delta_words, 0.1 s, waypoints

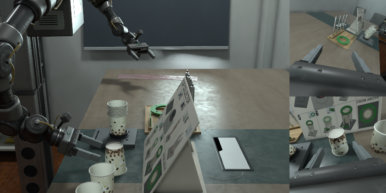R -162 551 1051, 92 40 4, 4 -1 -100, 86. L -4 431 1882, 43 31 -85, -89 -2 -46, 88. Base. Camera 625, 0 33 94, 100 1 0

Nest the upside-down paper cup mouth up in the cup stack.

R right 4 down 4 tipleft 1 L right 1 up 1 near 1 tipaway 0 open 1 B500500500
